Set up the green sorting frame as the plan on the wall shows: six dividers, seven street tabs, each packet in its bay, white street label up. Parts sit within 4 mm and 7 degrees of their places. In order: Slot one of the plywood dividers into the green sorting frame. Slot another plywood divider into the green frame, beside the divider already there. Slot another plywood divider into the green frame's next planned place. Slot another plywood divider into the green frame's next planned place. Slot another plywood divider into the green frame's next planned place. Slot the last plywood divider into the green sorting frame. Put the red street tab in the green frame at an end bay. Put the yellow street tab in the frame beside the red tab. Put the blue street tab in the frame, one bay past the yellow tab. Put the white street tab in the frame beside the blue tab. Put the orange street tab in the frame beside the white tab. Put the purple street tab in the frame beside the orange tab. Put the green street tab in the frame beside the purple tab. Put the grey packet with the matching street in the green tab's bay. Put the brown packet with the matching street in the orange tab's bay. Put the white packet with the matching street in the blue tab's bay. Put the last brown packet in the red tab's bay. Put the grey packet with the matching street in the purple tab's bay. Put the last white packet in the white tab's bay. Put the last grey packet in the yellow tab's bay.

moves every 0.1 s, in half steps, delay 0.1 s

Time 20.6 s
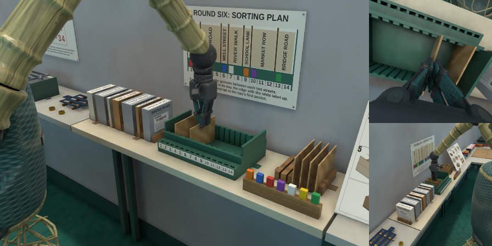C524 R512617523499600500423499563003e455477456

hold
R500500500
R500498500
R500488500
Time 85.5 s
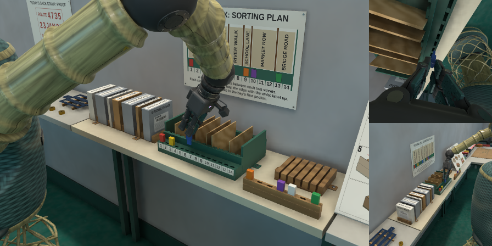C524 R497614501461587531437499422011e491504383

R495522504
hold
R500502500
R500500500
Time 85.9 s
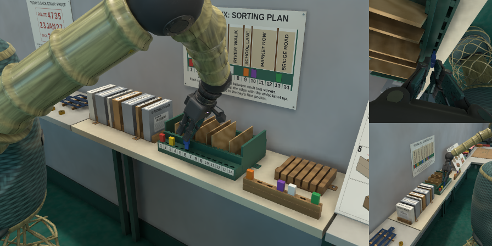C524 R497617502461587531437499422011e492505384

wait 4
R502502499
R502504499
R500508500
R496510502
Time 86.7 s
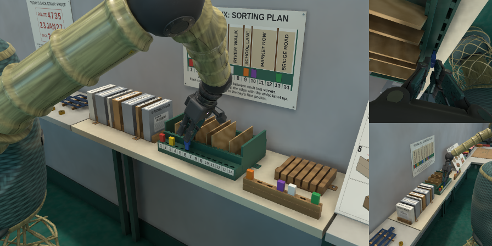C524 R497618501461587531437499422011e492505384

R496512502
R500510500
hold
hold
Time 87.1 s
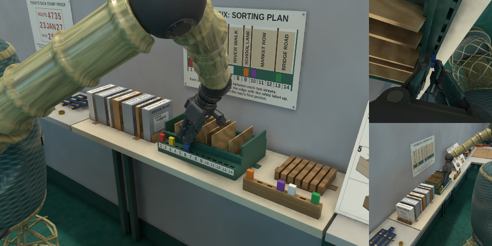C524 R497620501461587531437499422011e493506385

R500500500500500500500
hold
R500502500
R500508500
R500514500
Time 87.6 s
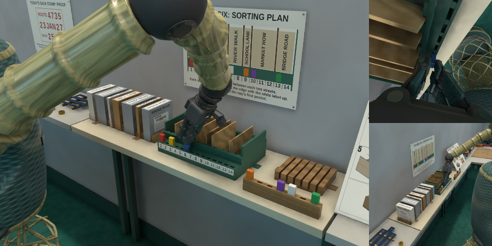C524 R497621501461586531437499422011e493507385

R500512500
R500508500500500500510
R500504500500500500507
hold
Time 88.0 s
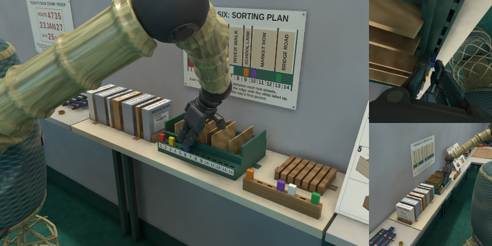C524 R497623501460586531437499422021e494508385

hold
R498498501
R498488501
R500476500
